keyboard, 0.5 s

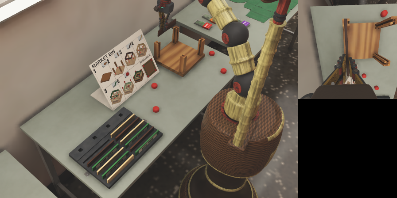R 88 1259 1717, -3 100 -3, 78 0 -63, 7. Base. Camera 2306, 0 75 67, 100 0 0

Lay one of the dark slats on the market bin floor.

> d2 f14 w2 x7
